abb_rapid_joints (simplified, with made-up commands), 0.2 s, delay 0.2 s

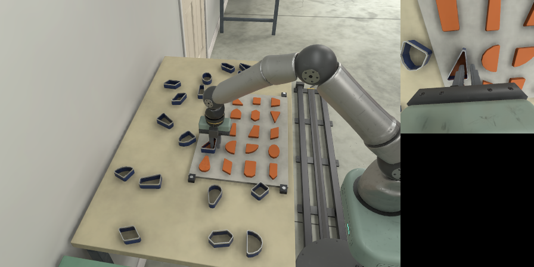R joints 8 42 -11 90 9 49 68, 592 -154 35, 0 0 -100, -100 0 0, 14. Torso joints 507. Base. Camera 449 691 915, 17 -70 -69, -98 -18 -5
MoveAbsJ [8.1,41.5,-10.7,90.4,9.3,48.9,67.6], v10, fine, tool0;
g_MoveTo 13.8;
Set_torso [507.1];
Set_base [0.0,0.0,0.0];

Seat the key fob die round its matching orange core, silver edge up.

MoveAbsJ [8.0,40.6,-10.8,90.3,9.2,50.0,67.7], v60, fine, tool0;
g_MoveTo 14.5;
